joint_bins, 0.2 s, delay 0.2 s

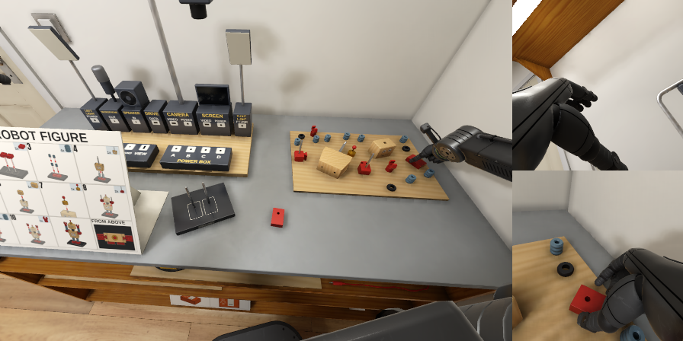R joints 92 84 -115 76 55 -40 99, 497 -657 864, 37 10 -92, 26 -96 0, 26, tips 12 13 104, 12 66 105, 5 36 62, -8 34 56, -18 33 50. L joints 136 87 -114 131 15 -33 91, 521 281 1261, 87 -26 -41, -43 -4 -90, 81, tips 13 10 103, 18 -89 104, 3 -90 105, -11 -90 102, -24 -88 86. Torso joints 681. Base. Head -12 48. Camera 130 -18 1350, 65 -14 -74, -21 -98 0

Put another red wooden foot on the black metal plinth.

127 128 128 128 128 128 128 82 128 128 128 128 128 128 128 128 128 128 128 128 128 128 128 128 128 128 128 128 128 128 255 128 128 128 128 128 128 128 128 128 128 128 128 128 128 128 128 128 128 128 128 128
